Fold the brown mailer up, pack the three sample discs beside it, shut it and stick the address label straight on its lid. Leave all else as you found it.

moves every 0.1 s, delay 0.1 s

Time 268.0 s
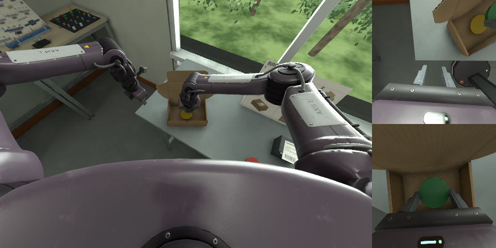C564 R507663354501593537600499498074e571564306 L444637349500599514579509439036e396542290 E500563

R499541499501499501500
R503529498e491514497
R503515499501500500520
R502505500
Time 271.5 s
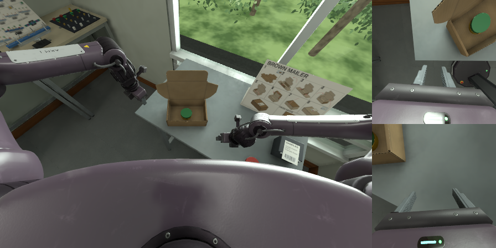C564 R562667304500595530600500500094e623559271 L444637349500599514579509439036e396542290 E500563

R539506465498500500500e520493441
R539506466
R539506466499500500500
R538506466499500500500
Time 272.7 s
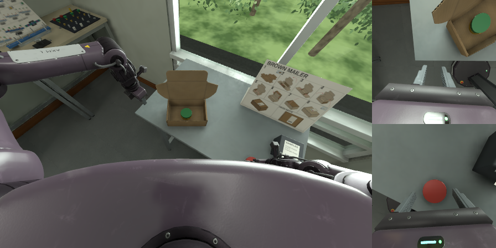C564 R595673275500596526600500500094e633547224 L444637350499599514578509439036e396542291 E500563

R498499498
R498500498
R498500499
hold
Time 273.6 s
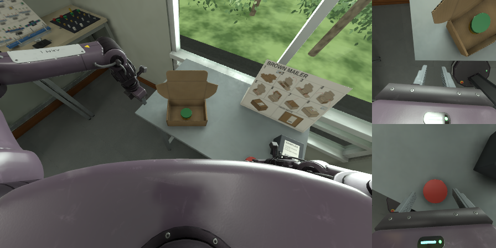C564 R595676275500596526600500499094e633548227 L444637350499599514579509439036e396543291 E500563

R500513499
R499505499
hold
hold
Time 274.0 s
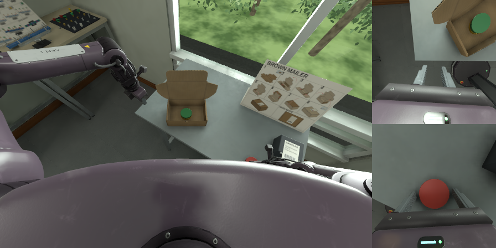C564 R595684275500597525600500499094e633553234 L444637349499599514578509439036e396542290 E500563

R500499499501500500460
R500499500500500500460
R500499499500500499460
R499499499500500499460
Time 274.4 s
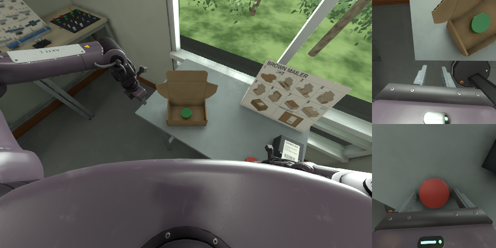C564 R595684275500597526600500499092e634553234 L444637350499599514579509439036e396542291 E500563

R499500499500500500460
R499500499500500500490
R499500499500500500490
R499500499500500500490
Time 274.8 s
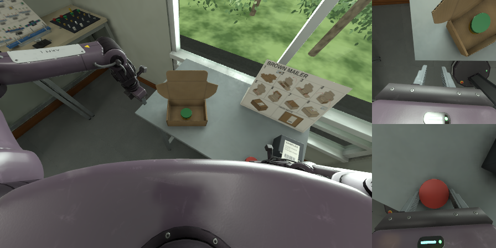C564 R595683275501597526600499499075e634553234 L444637350499599514579509439036e396542291 E500563

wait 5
R495481503
R489465508
R477468518
R465480528
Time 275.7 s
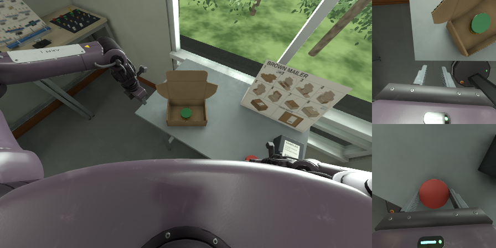C564 R593676277501597526600500499075e633549229 L444637350499599514578509439036e395542291 E500563

R460488535500500500500
R458490537
R458490536
R459490534
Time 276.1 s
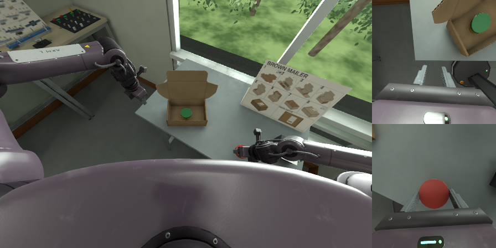C564 R577670291500597526600500499075e633557244 L444637350499599514579509439036e396542291 E500563

R459490534
R459491534
R458491534
R458490534
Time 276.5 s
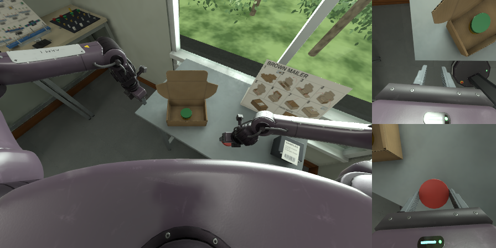C564 R559666307500597526600500499075e624565267 L444637349499599514579509439036e396542290 E500563

R459490534
R459490534
R459490534
R459491534
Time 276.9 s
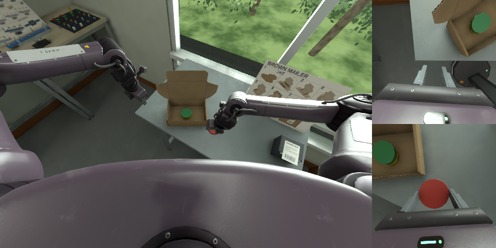C564 R541662322501597525600500499075e609569286 L444637349499599514579509439036e396542290 E500563

R459492534
R460492535e456499525
R460495535e454498522
R460499534e452499518
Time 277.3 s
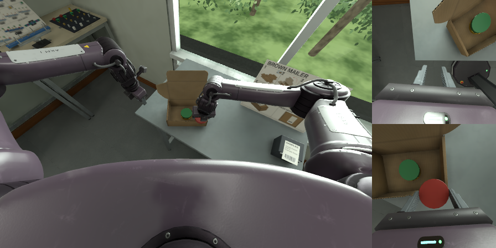C564 R523659338501597525600499499075e590570299 L444637349499599514579509439036e396542290 E500563

R463507531
R468518527
R480532517
R493540507
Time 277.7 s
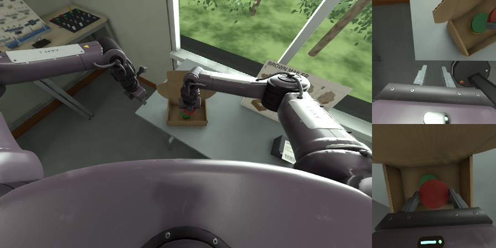C564 R507662352501597525600499499075e570571305 L444637349500599514579509439036e396542290 E500563

R501532500
R503517498501500501519
R502506498
hold
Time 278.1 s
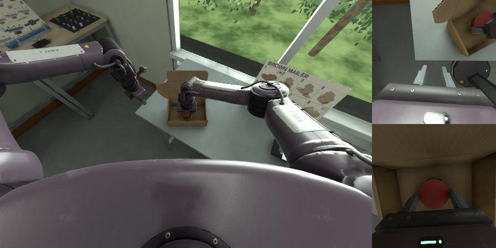C564 R504675355500597526600500499075e564577303 L445637349500599514579509439036e396542290 E500563

hold
hold
hold
hold
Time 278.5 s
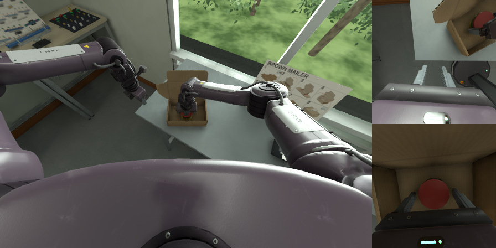C564 R504676355500597526600500499094e564578303 L444637349500599514579509439036e396542290 E500563

hold
hold
hold
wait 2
R503499499
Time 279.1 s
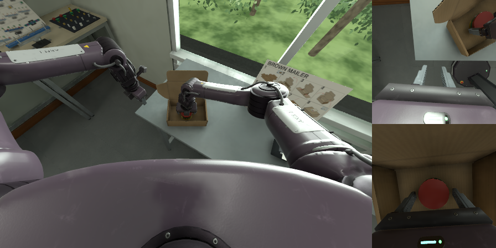C564 R504676354500597526600500499094e564578303 L444637349500599514579509439036e396542290 E500563

hold
hold
hold
R501477499 L506495504499508501500
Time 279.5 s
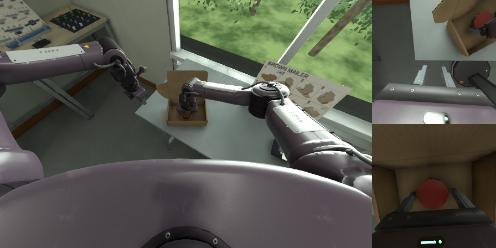C564 R505676355500597526600500499094e565578303 L444637349500599514579509439036e396542290 E500563

R504457498500499499460 L510491510498516501500
R518457494499495499460 L513489513498518501500
R532468488498491498460 L513490512497518501500
R544481484498488497500 L513490512497518501500
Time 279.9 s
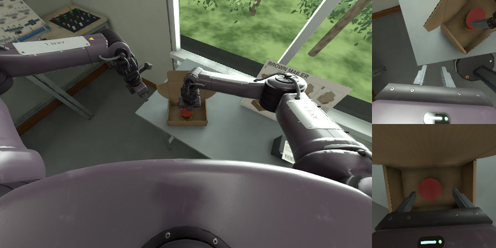C564 R510661353500597525600499504094e572571305 L449634354501599511563508423036e401540293 E500563

R549492483497486497500 L512490512498518502500
R551497486497485497460 L511491512498518502500
R551497490497485497468 L511490512497518501500
R551494501497484497500 L511490512497518501500
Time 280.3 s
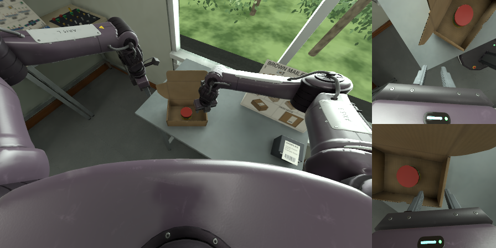C564 R530658347500598521597495526054e590566300 L453630360501600506539505408036e408538298 E500563

R548491513497484497500 L511490512498518501500
R544490522497485497500 L510491512498518501500
R541488529497485497500 L512492514498517501500
R538487531498485497500 L520495522498514501500
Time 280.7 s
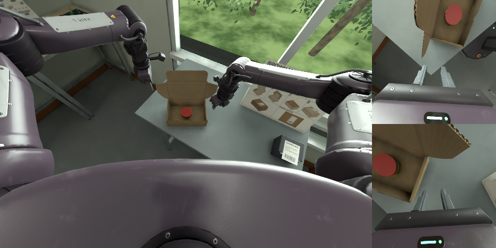C564 R551654354499599517587493548034e602561294 L458626366501600502512502401036e418535303 E500563

R534487529498485498500e494487506 L526499527499510501500
R523488521500485502500 L519500517
R510488513502484506500 L506499504500501500500
R499489504503484507500
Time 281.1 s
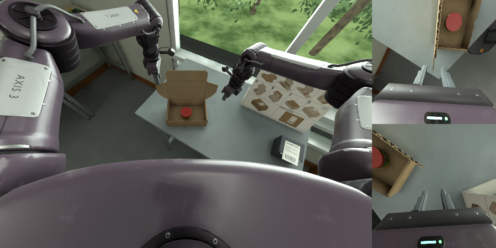C564 R563649364494599515574494567034e602555294 L466625374500600500500500400036e435536307 E500563

R493489501503485508500
R492490500503485510500
R494490501503485510500
R495491501503485510500
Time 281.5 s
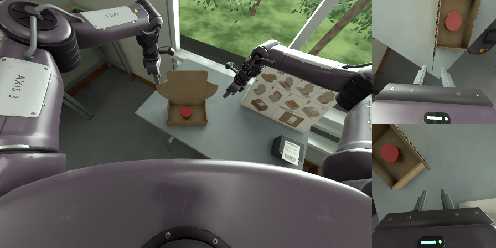C564 R562644367477596516556499583034e607554291 L466625374500600500500500400036e436536308 E500563

R494491501503486510500
R493490499503486509500
R493489499503485509500
R494489500502485510500
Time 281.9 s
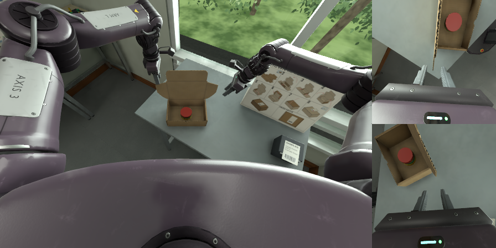C564 R559640367460591513536502593034e609554289 L466625374500600500500500400036e435536308 E500563

R494490500502485510500 L499499498
R493490499503485509500
R492490501503485509500
R489494511502487508500
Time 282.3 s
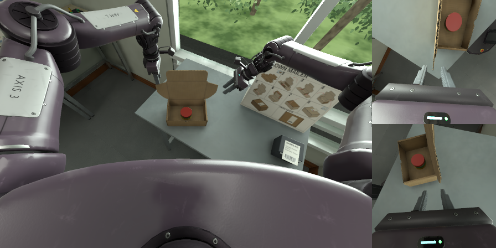C564 R556636368445584506513502599034e607553290 L466625374500600500500500400036e436536308 E500563

R486499519502490506500
R488500514501495503500
R495500504
hold
